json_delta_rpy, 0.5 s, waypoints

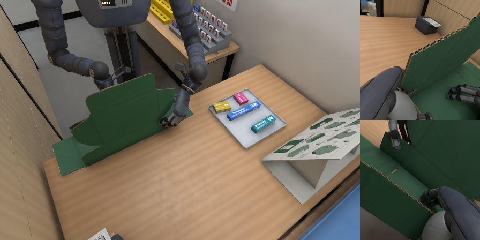R 426 -55 7, 14 4 -99, 94 31 15, 96, tips 16 -7 123, 21 106 124, 5 107 124, -13 107 122, -28 103 103. L 483 85 69, -18 -76 -63, -98 11 16, 54, tips 15 -13 124, 22 -83 125, 4 -82 126, -13 -81 121, -28 -83 110. Base. Camera 1011 -13 734, -58 20 -79, 27 96 4

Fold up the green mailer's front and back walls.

{"right": {"position": {"x": -4.5, "y": -2.4, "z": -14.4}, "rotation": {"roll": -1.0, "pitch": 3.7, "yaw": -0.2}, "grip": 0.87, "thumb": {"thumb_x": 0.6, "thumb_y": 0.7, "thumb_z": 0.2}, "middle": {"middle_x": -1.0, "middle_y": -20.0, "middle_z": 4.2}, "ring": {"ring_x": 0.1, "ring_y": -0.7, "ring_z": 0.1}, "little": {"little_x": -0.3, "little_y": 1.3, "little_z": -0.9}}, "left": {"position": {"x": -28.3, "y": -4.2, "z": -20.0}, "rotation": {"roll": 9.1, "pitch": -17.1, "yaw": -9.7}, "grip": 0.51, "thumb": {"thumb_x": -0.1, "thumb_y": 0.1, "thumb_z": 0.0}, "index": {"index_x": -1.1, "index_y": 4.2, "index_z": 0.0}, "middle": {"middle_x": 0.0, "middle_y": 4.9, "middle_z": -0.9}, "ring": {"ring_x": 0.0, "ring_y": -0.4, "ring_z": -0.3}, "little": {"little_x": 0.2, "little_y": 0.3, "little_z": -0.2}}}
